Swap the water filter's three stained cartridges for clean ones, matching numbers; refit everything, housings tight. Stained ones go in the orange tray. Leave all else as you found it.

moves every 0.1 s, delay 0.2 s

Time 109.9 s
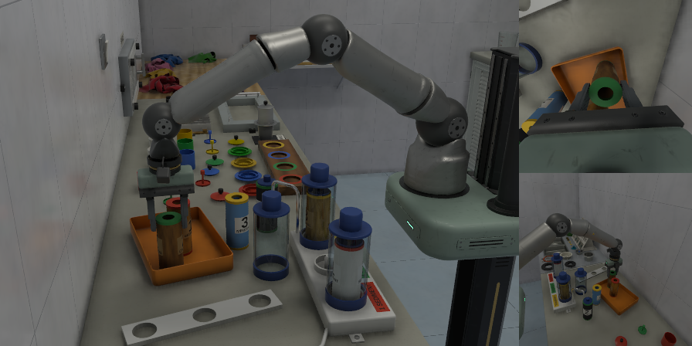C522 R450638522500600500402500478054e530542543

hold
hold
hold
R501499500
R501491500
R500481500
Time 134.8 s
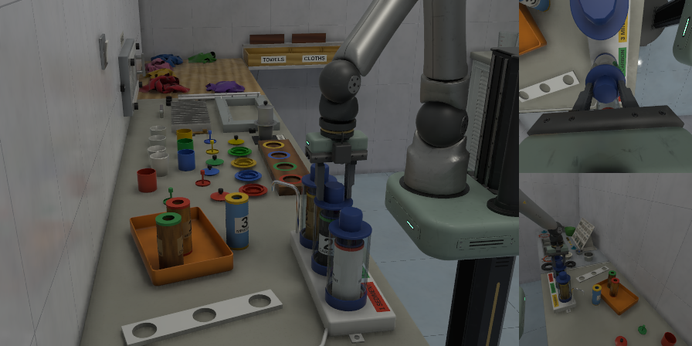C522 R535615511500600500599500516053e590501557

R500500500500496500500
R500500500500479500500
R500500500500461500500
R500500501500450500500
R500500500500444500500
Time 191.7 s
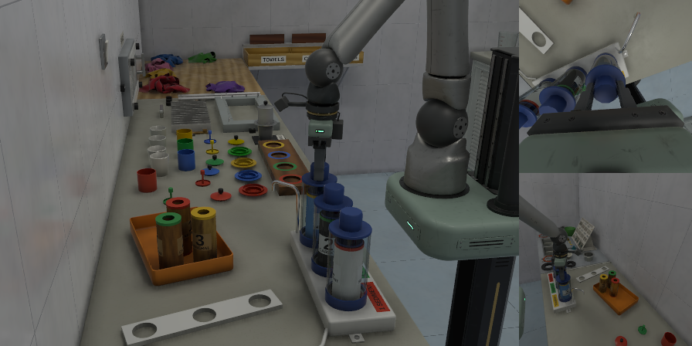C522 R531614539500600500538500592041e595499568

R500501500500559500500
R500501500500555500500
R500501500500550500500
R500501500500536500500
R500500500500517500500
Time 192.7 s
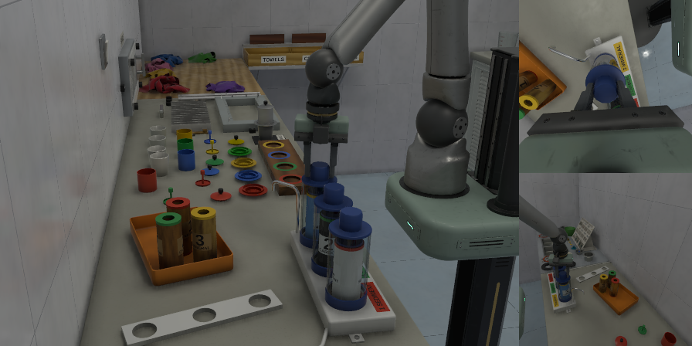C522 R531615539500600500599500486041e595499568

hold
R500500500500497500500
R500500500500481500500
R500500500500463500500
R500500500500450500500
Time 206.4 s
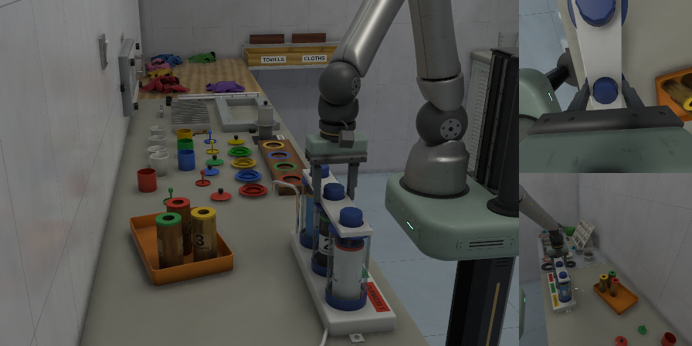C522 R535616510500600500401500485058e582502564

R500501500500500500521
hold
hold
hold
R500496500
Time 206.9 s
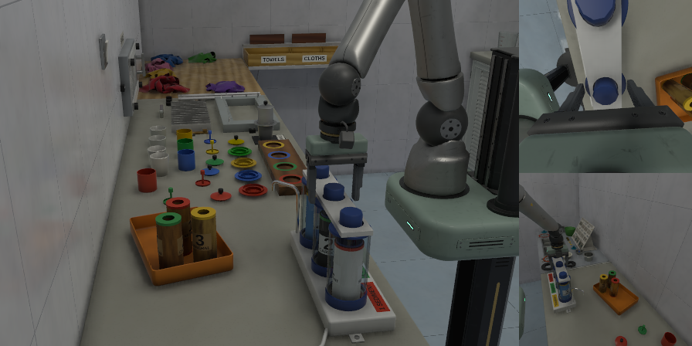C522 R535616510500600500401500485079e582502564

R500488500
R500477500
R500465500
R500458500
R500456500
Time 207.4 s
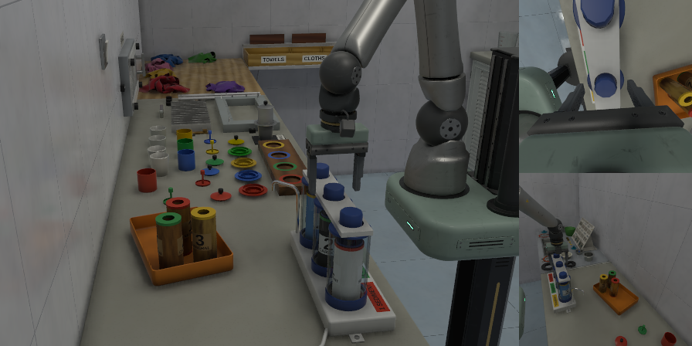C522 R535606510500600500401500485079e589500565

R500462500
R500473500
R500485500
R499494500
hold
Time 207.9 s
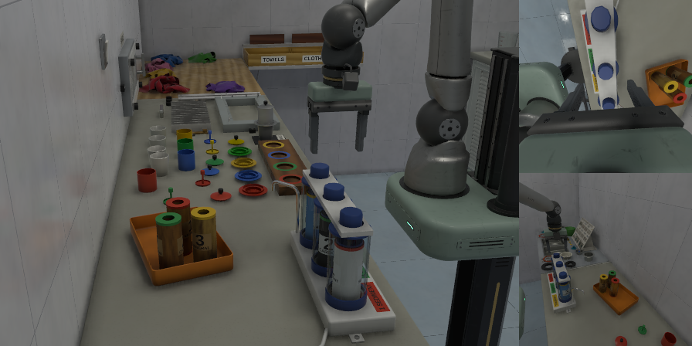C522 R535589510500600500401500485079e599499566

hold
hold
hold
hold
hold
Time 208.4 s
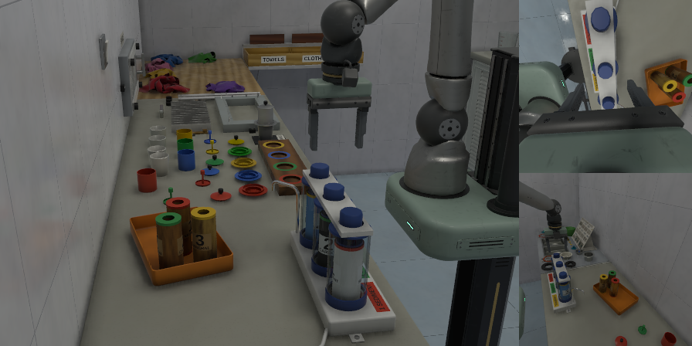C522 R535589510500600500401500485079e599499566

hold
hold
hold
hold
hold
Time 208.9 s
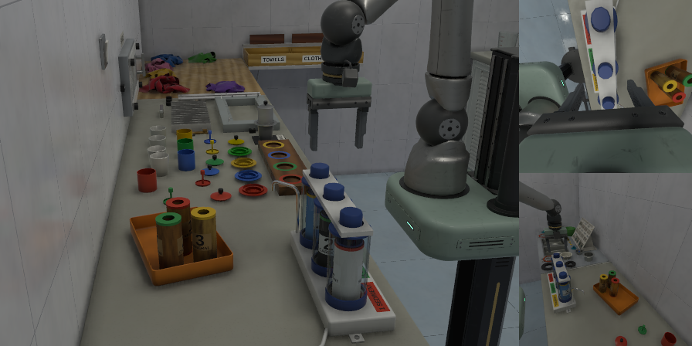C522 R535589510500600500401500485079e599499566

done
